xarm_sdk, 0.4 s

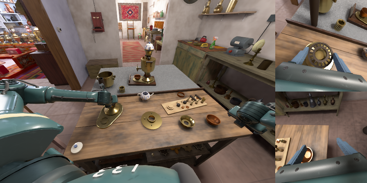R 579 -354 129, 50 -44 -75, -67 -74 0, 100. L 456 397 97, 54 39 -74, 58 -81 0, 81. Base. Head 24 38. Camera 108 35 550, 72 32 -62, 40 -92 0
right.set_servo_cartesian([578.5, -354.0, 129.4, -180.0, -41.8, -41.9])
right.set_gripper_position(775)
left.set_servo_cartesian([456.4, 396.5, 96.8, -179.8, -41.9, 35.6])
left.set_gripper_position(626)
base.move(0.0, 0.0, 0.0)
head.move(23.6, 38.1)

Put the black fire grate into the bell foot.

right.set_servo_cartesian([578.8, -354.3, 129.2, -180.0, -41.8, -41.9])
left.set_servo_cartesian([455.2, 399.1, 93.7, -179.9, -41.8, 36.4])
left.set_gripper_position(550)
base.move(0.0, -0.1, 0.0)
